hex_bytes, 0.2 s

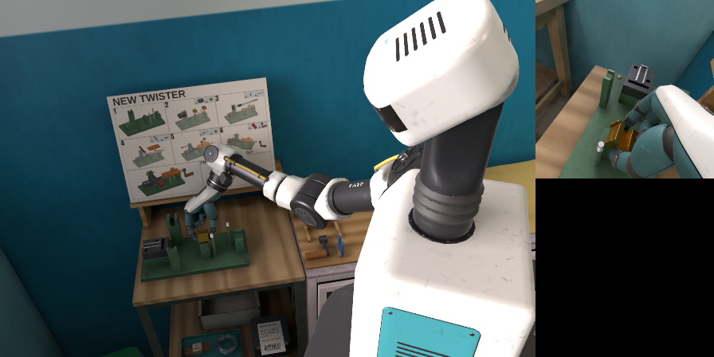R -233 831 893, 6 92 -38, -99 1 -13, 12, tips 15 27 124, 15 66 125, 7 44 65, -9 40 58, -21 41 53. Base. Camera 911, -4 59 81, 100 7 0

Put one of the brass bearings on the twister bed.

81D8017B8807725805FFF8008008008008008008008007ED7F480C7FA800800800800800800
